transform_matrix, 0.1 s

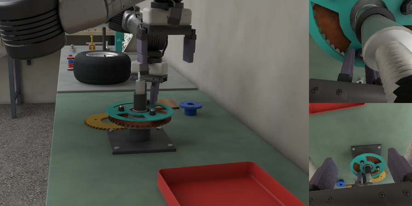R 505 -335 272, 0 0 -100, -97 -23 0, 94. L 483 -81 112, -3 -7 -100, -93 37 0, 23. Base. Camera 419 -1238 418, 7 96 -27, 100 -6 3
right matrix: 0.234 -0.972 0.003 0.505 -0.972 -0.234 -0.001 -0.335 0.002 -0.002 -1.000 0.272; gripper: 0.094
left matrix: -0.373 -0.927 -0.027 0.483 -0.925 0.374 -0.066 -0.081 0.071 0.000 -0.997 0.112; gripper: 0.023
base: 0.000 0.000 0.000

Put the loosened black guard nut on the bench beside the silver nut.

right matrix: 0.234 -0.972 0.002 0.505 -0.972 -0.234 -0.001 -0.335 0.001 -0.002 -1.000 0.272
left matrix: -0.381 -0.924 -0.026 0.483 -0.922 0.382 -0.065 -0.081 0.070 0.000 -0.998 0.112; gripper: 0.007
